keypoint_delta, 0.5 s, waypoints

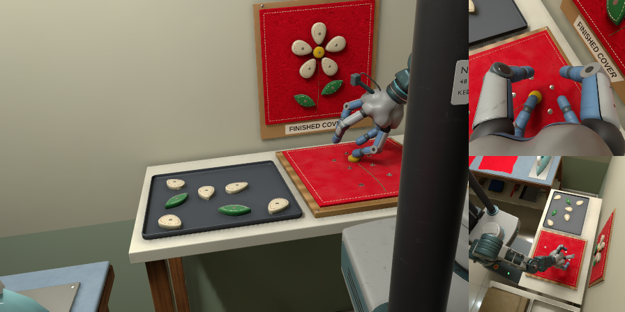R 271 352 918, -53 76 38, 81 31 51, 70, tips 0 -45 157, 45 0 157, 0 45 158, -41 0 156. Camera 409, -3 38 93, 100 8 0

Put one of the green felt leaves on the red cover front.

R431481461493498475493510484t500500500i500500500m500500500r493500501
